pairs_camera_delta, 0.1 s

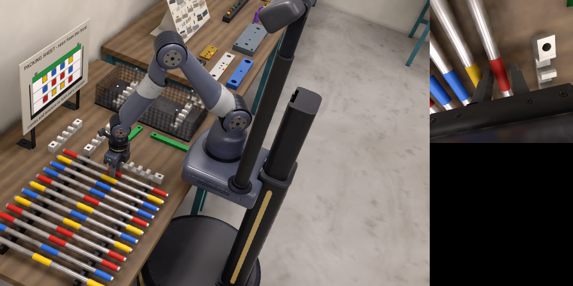R -374 106 1787, -21 74 64, 34 -55 76, 31. Base. Camera 2137, 21 -74 -64

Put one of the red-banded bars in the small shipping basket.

position x=+0 y=+0 z=+0 grip=-31 | base forward=+0 left=+0 turn_left=+0.0
